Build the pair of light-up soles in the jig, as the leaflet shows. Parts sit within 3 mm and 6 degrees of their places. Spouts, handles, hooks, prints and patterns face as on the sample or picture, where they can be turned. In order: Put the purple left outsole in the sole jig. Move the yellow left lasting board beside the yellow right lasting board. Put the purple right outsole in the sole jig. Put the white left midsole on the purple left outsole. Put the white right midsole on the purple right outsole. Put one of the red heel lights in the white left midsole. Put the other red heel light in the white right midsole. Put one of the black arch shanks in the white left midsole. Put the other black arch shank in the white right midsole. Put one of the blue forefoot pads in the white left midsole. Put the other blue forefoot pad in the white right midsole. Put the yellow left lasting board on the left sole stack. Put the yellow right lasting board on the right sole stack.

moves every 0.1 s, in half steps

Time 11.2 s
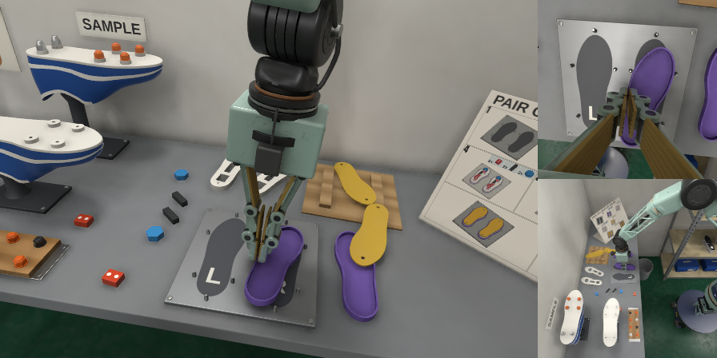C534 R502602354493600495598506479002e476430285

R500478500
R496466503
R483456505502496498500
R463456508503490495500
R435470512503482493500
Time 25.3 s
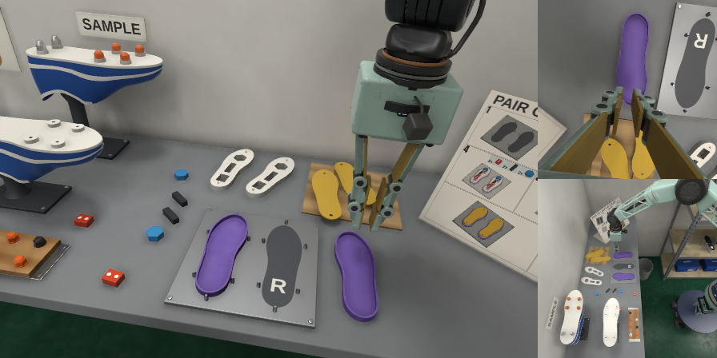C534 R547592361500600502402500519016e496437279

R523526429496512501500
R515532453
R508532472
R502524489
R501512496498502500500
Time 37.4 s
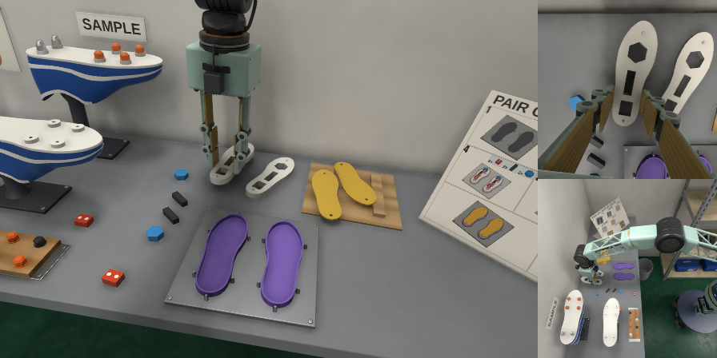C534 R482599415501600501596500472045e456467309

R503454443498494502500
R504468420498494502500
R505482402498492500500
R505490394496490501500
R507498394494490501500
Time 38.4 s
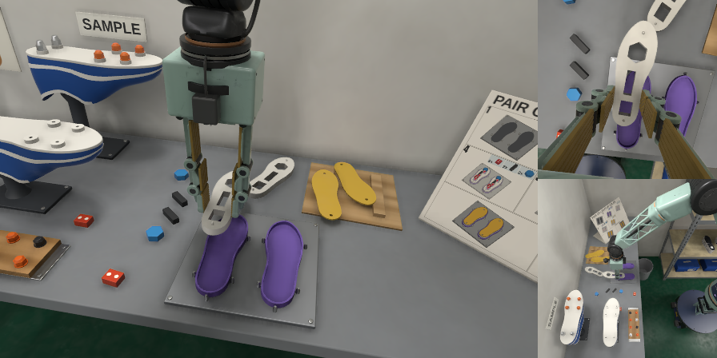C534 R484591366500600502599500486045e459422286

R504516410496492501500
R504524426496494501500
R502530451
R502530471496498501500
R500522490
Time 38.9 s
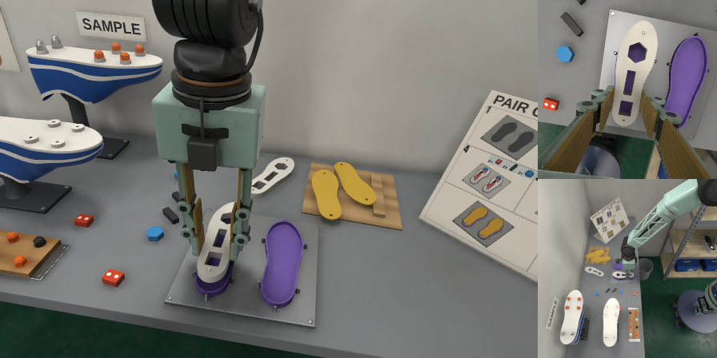C534 R485597349500600501600500490045e462418282

R499512496
R500504500
hold
hold
hold
R500504500
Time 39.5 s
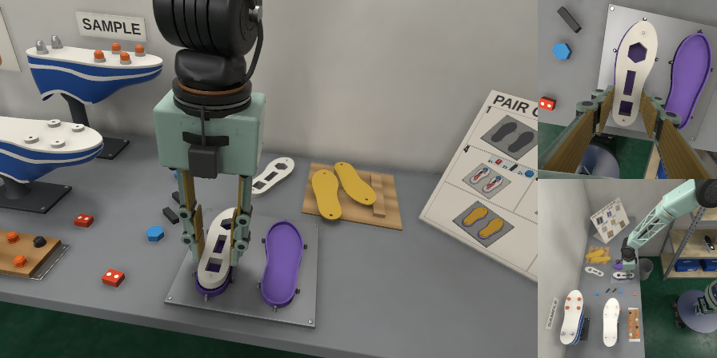C534 R485599349500600500600500491045e462419283

R500508500
R500512500
R500512500
R500510500
R500506500
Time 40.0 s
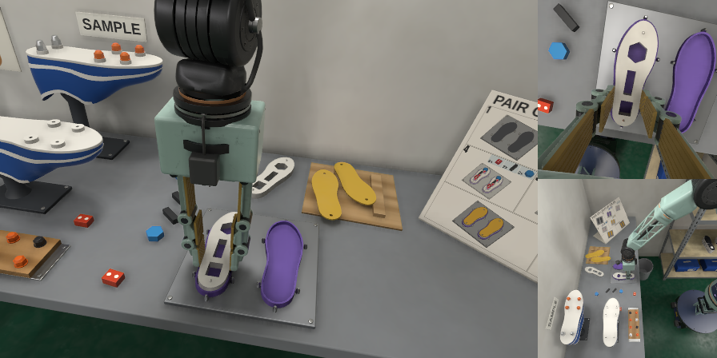C534 R485602349500600500600500491045e463421284

hold
hold
R500502500500500500511
hold
hold
hold
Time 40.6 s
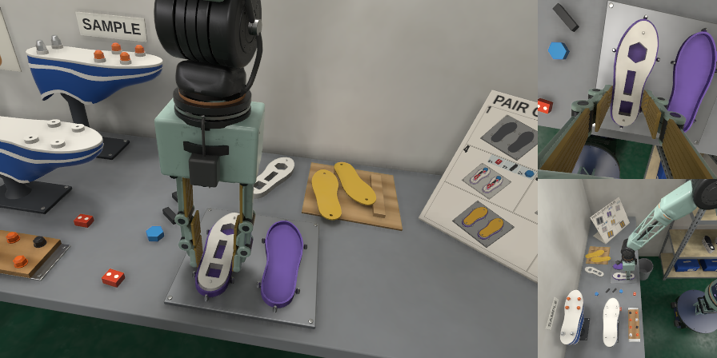C534 R485602349500600500600500491056e463421284

hold
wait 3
R500494500
R500488500
R500476502
R501466508500502500504
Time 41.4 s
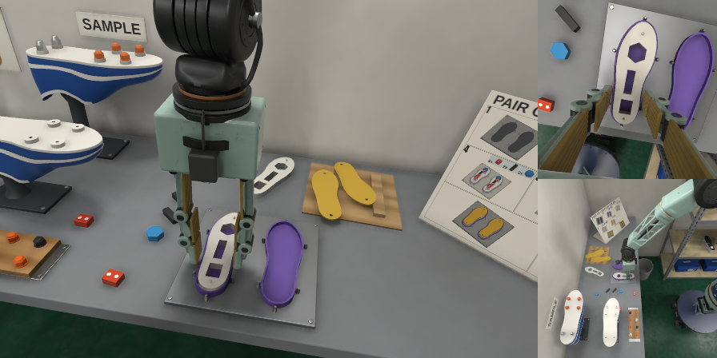C534 R485600349500600501600500491056e463420283

R506458525500506500500
R514460548500512500500
R524474573498518500500
R529488593498522500500
R531496604500526500500
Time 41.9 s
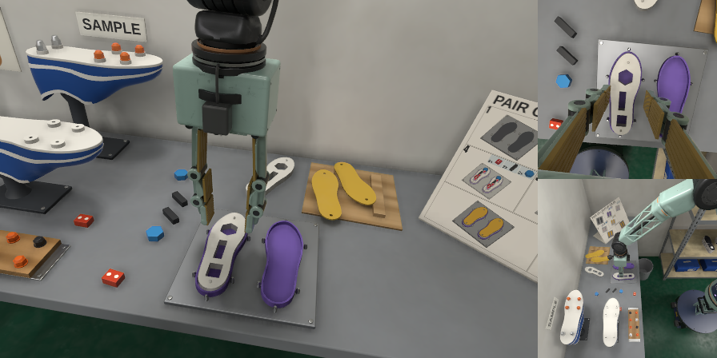C534 R490591364500600499598500478060e463423285

R531500606502528500500
R533502608504528499500
R534504610504528497500
R534506610504528497500
R531510606504526497500
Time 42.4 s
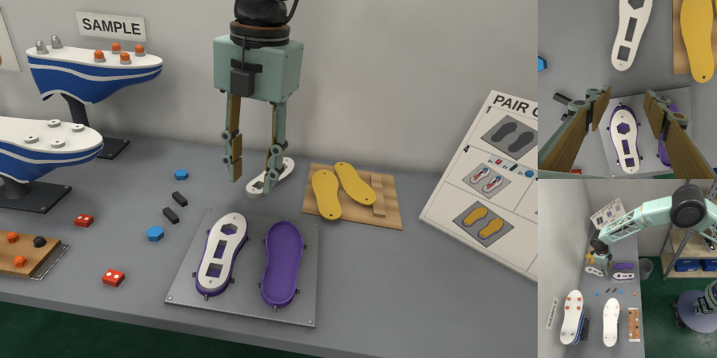C534 R498591391499600498589499454060e466445297

R532518596506524499500
R526526585506520499500
R520532560506512499500
R510536537506506497500
R505526517
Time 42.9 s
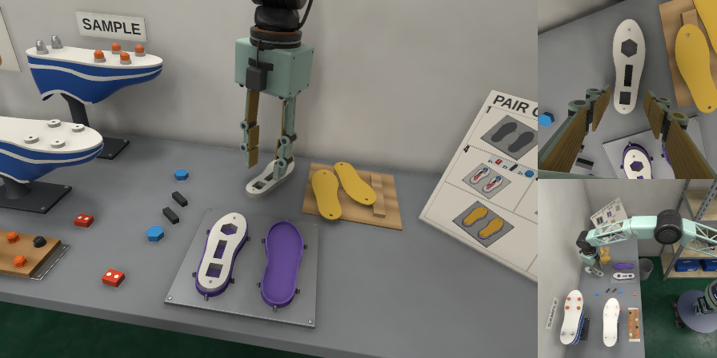C534 R504597410499600498581499442060e469471306

R502514510
hold
hold
hold
R500506500
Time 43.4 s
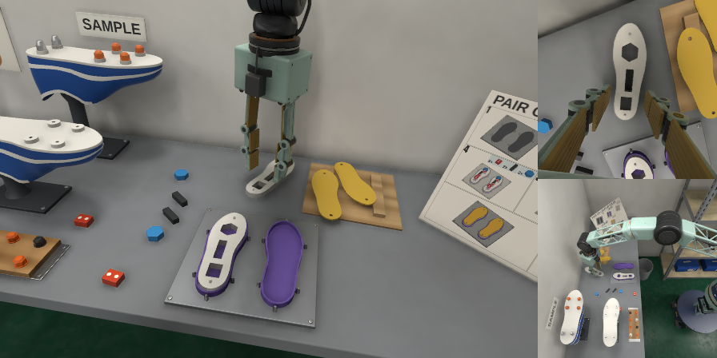C534 R504599411500600500581500442060e469471306

R500514498
R500522498
R500524500
R500522500
R500516500
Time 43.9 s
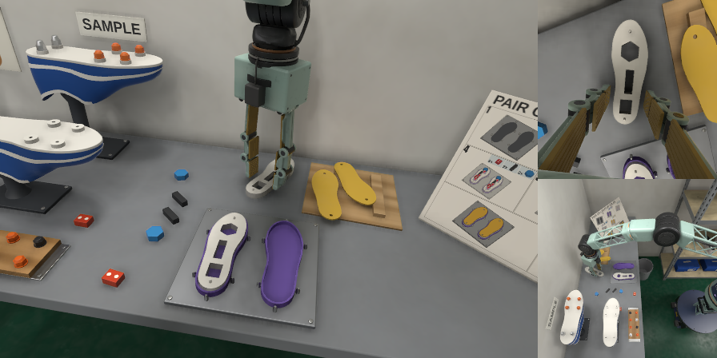C534 R504604410500600500581500442060e469473307

R500508500
hold
hold
R500500500500500500479
hold
hold
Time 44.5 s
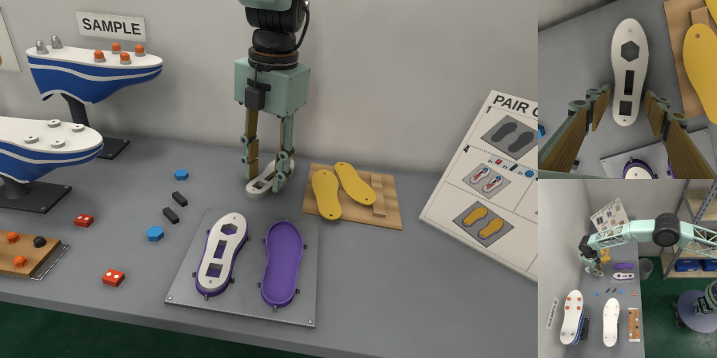C534 R504605410500600500581500442057e469474307

hold
hold
hold
hold
R500500500500500500490
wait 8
R500496500
R500488500
R500474500
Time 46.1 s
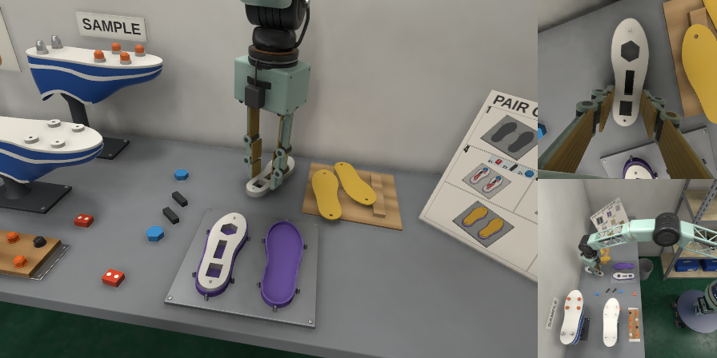C534 R504603410500600500581500442045e469473307

R501462494500498500500
R502452475500494500500
R505448455498490502500
R506456426498486502500
R511474403498482500500
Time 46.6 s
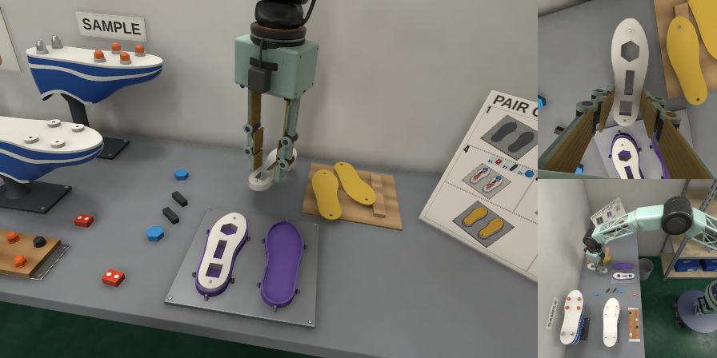C534 R505592399500600501586501449045e470455301

R513488389498480500500
R514492386496480501500
R512500387494478501500
R512500387494478501500
R514502386494478501500
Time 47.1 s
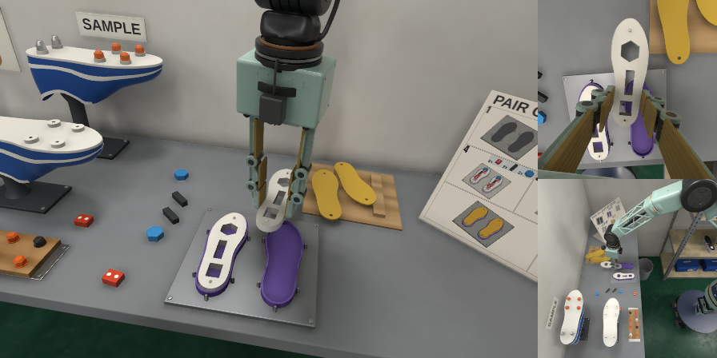C534 R509591369501600503594500467045e473430287

R513504389494480501500
R512514397494482501500
R510522409494484501500
R508530438496490501500
R504534463496496501500
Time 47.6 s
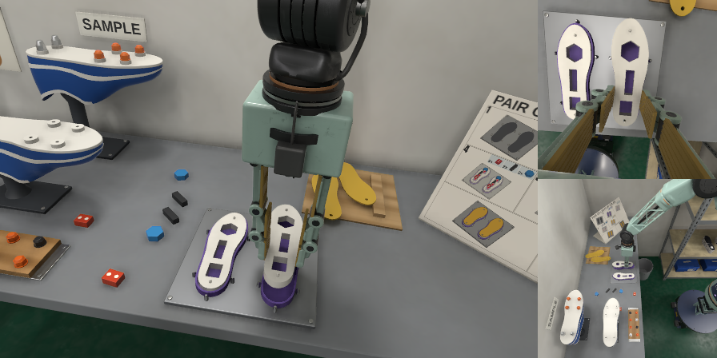C534 R511596346500600502598500480045e477420277

R502526486496498501500
R501516496
hold
hold
hold
R500504502
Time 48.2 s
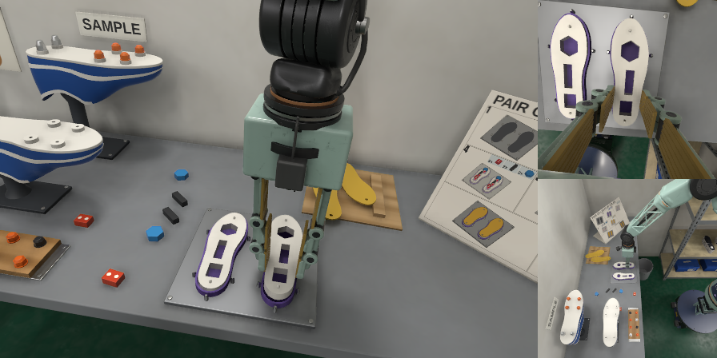C534 R511599345500600500598500480045e478422278

R500508502
R500512500
R500512500
R500510500
R500506500
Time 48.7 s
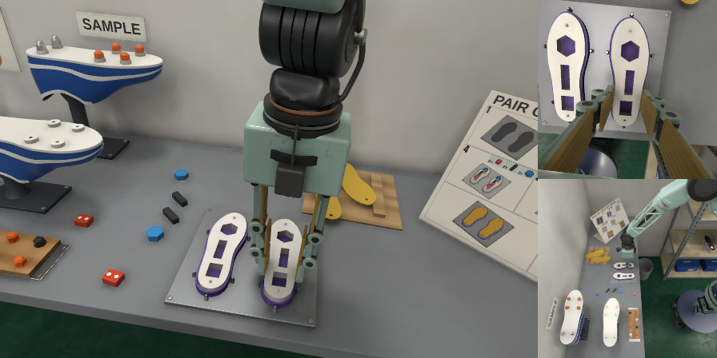C534 R511602345500600500598500480045e479424280

hold
hold
R500500500500500500511
hold
hold
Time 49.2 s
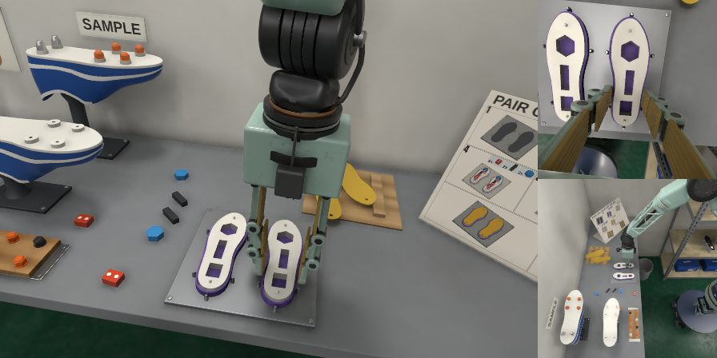C534 R511602345500600500598500480056e479424280

hold
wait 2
R500496500
R500490500
R498476500
R492464499500496500478
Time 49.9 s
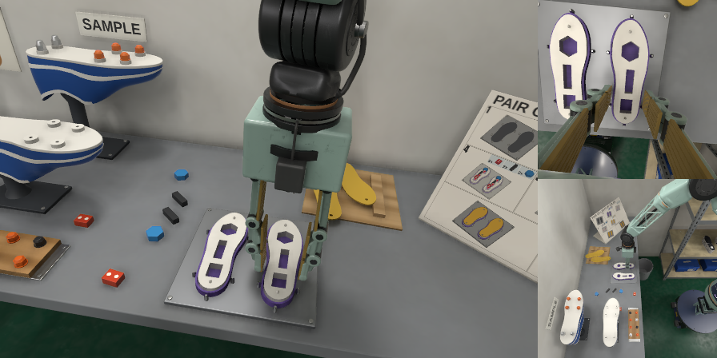C534 R511599345500600500598500480056e479423279

R473458498500484500500
R449462496500468500500
R422472496500450500500
R404484495498434500500
R392494493498426500500
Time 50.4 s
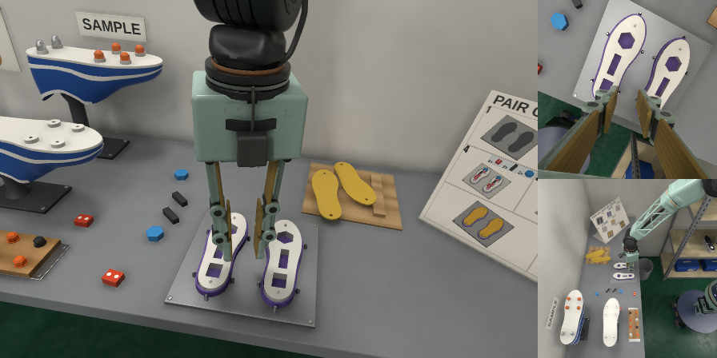C534 R493591344500600501597499523034e468414276

R387498492498424500500
R388500494498424500500
R388502496498422502500
R388502494498422502500
R391504491498426502500
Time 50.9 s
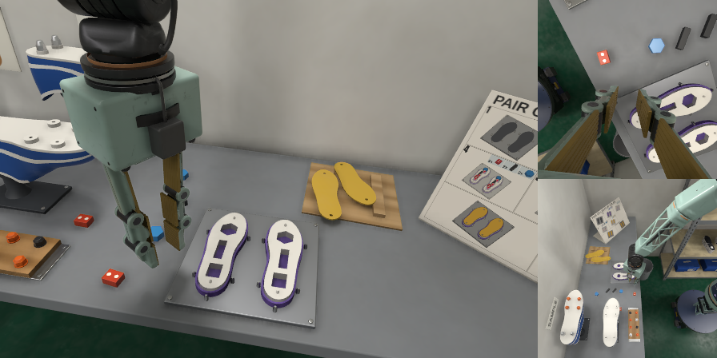C534 R463591343501600501559499581034e449409278

R400514494498434502500
R416524495498448502500
R441530497499466504500
R465530499499484504500
R488524498
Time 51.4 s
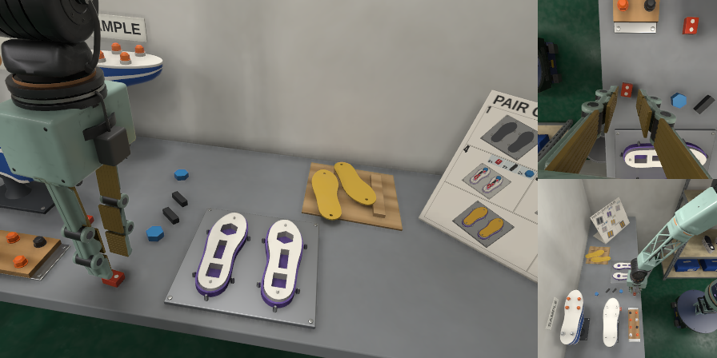C534 R446598342501600500528500596034e437411282

R496514499
R500506500
hold
hold
hold
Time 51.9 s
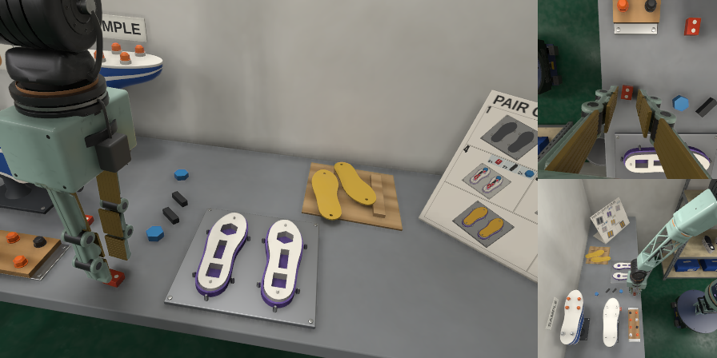C534 R446599342500600500528500596034e437412283

R500506500
R500512500
R500520500500502500500
R500524500
R500522500500502500500
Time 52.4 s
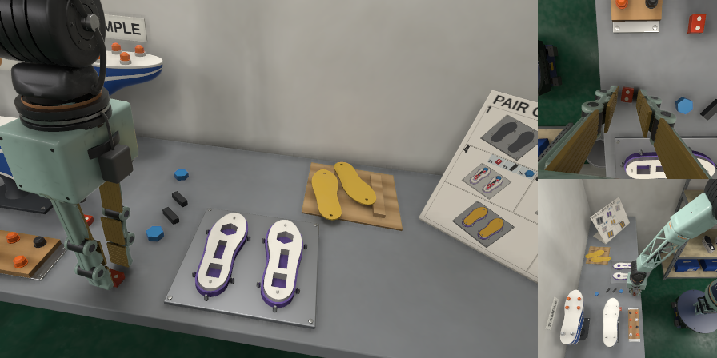C534 R446603342500600500529500596034e438415285

R500514500
R500506500
R500504500
hold
R500500500500500500479
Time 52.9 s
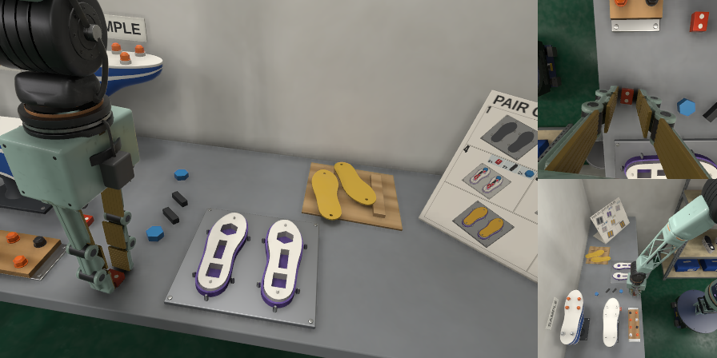C534 R446605342500600500529500596034e438416286

R500500500
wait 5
R500500500500500500490
hold
hold
hold
hold
R500496500
R500490500
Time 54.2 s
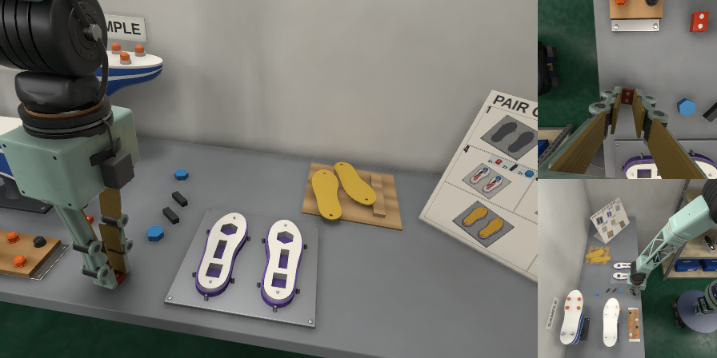C534 R446605342500600500529500596020e438416286

R502474500500502500500
R504462499500508500500
R516450499500524500500
R533452501500544500500
R553460504498562500500
